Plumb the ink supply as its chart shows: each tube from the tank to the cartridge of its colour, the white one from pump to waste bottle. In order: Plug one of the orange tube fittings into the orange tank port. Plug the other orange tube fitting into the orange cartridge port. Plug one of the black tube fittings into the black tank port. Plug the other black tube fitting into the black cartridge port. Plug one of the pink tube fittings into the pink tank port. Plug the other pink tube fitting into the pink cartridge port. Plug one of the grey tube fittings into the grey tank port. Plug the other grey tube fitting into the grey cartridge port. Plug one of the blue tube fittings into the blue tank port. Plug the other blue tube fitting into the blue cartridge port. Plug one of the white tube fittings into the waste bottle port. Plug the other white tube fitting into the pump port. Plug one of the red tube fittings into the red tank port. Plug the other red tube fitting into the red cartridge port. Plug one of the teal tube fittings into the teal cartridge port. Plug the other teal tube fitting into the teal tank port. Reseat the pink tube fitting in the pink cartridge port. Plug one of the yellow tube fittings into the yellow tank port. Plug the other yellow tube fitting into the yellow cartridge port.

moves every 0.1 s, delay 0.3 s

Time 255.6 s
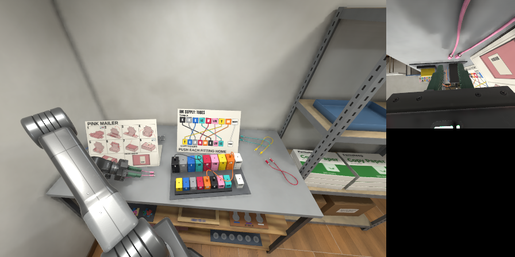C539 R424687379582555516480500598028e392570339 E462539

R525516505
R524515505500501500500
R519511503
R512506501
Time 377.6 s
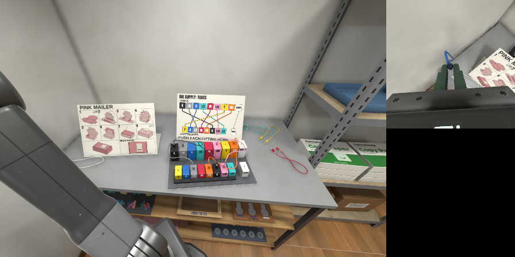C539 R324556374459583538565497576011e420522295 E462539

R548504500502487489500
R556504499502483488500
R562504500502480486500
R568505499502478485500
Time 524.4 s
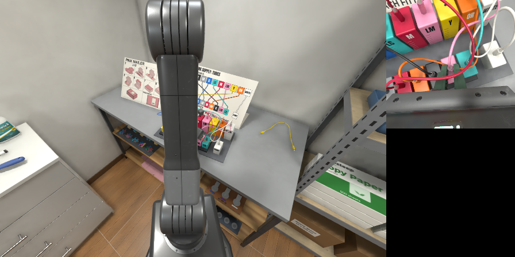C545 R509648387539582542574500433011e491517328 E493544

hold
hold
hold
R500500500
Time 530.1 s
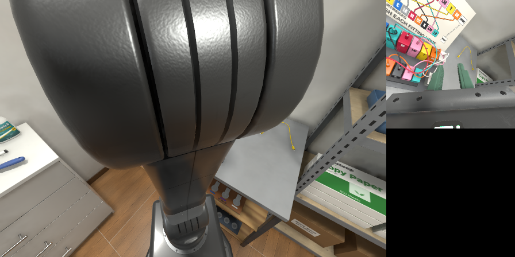C545 R518588375569552551566427486028e495509271 E493544

R549488505466514492500
R549494505466514496500
R550498505466515501500
R551500505466515506500
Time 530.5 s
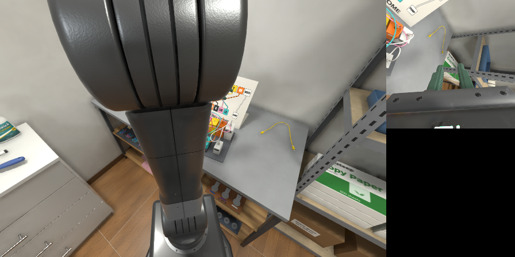C545 R536577376584552518551414510028e492508281 E493544

R554500505468515511500
R558500504471514515500
R562501504475513519500
R564501504480512522500
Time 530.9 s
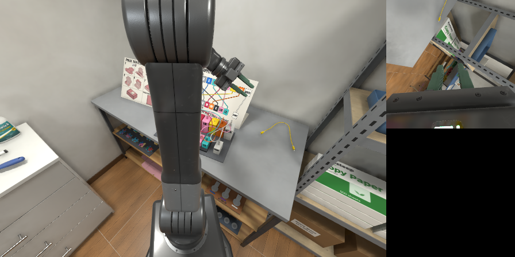C545 R559576377577556469563434541028e494512313 E493544

R564501504487510522500
R564501504492509521500
R564506503497507517500
R563514503501506512500
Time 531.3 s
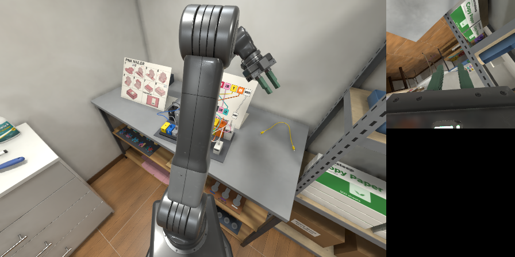C545 R582577379554562443584467543028e506520331 E493544

R557526502502507505500
R550538502500507501500
R540550502498506500500
R531557501496504501500
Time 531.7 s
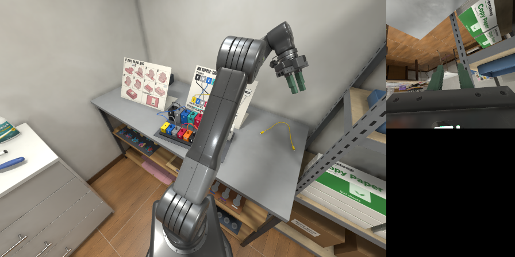C545 R611583380530571436594489532028e533541349 E493544

R523562501495503503500
R519563500495502504500
R517564500496502503500
R517563500497502502500
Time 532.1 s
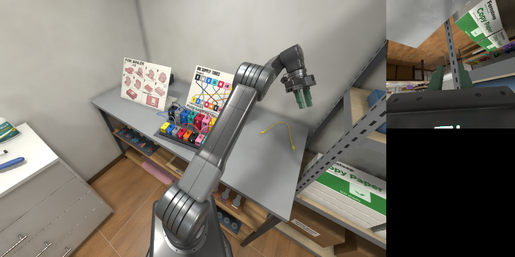C545 R625603381524568431596493526028e544556356 E493544

R517564500498502501500
R517562499498502501500
R514555497499502500500
R511545495500502500500
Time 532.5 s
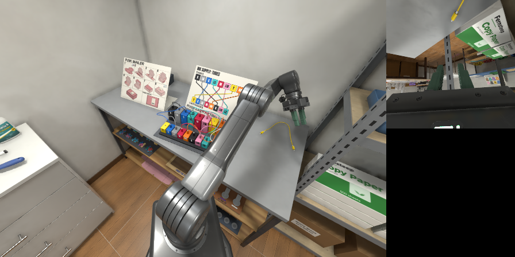C545 R634634381518565426597499523028e556583364 E493544

R506530494
R502519494
R499507496500500500500
R499501497
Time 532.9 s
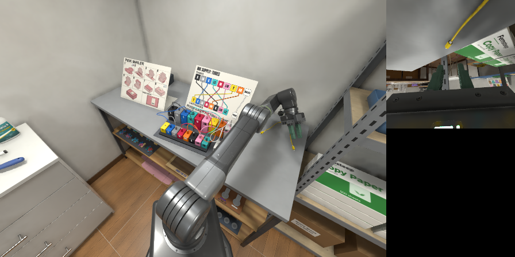C545 R638653380515564425598500520028e560600365 E493544

hold
hold
hold
hold
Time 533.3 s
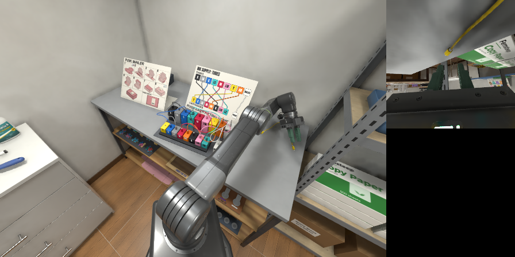C545 R639656379515564425598500520028e561603365 E493544

R498498499
R498498498
hold
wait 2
R499501498
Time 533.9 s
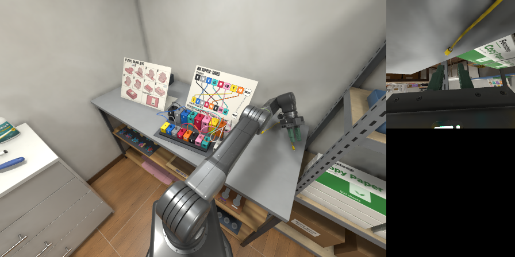C545 R639656379515564425598500520028e561602365 E493544

R499505497
R500510496
R500514495
R500517494500501499500
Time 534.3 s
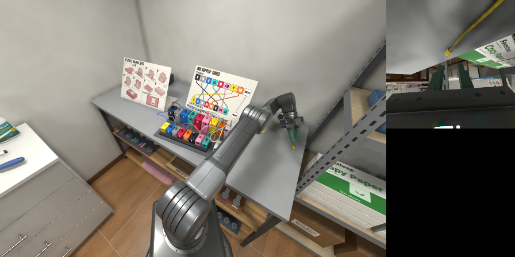C545 R639657379515564425598500520028e561602365 E493544

R500516493
R500512495500500500500
R499506497
R499502498
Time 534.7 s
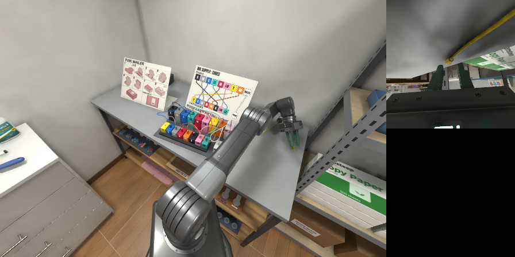C545 R639664377515564425598500519028e562604364 E493544

R499500498
hold
R499499499500500500472
hold
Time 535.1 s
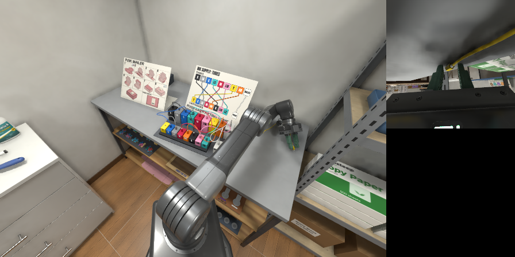C545 R639666376515564425598500519028e562604364 E493544

hold
hold
hold
hold
hold
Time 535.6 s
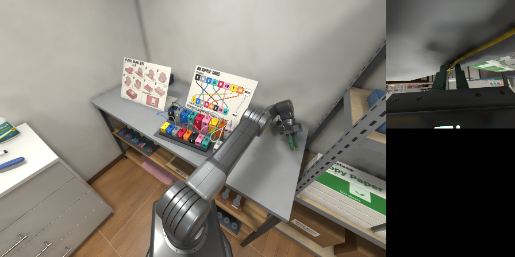C545 R639666376515564425598500519010e562604364 E493544

hold
R499497499
R499493499
R499487499
R499481499501500499500
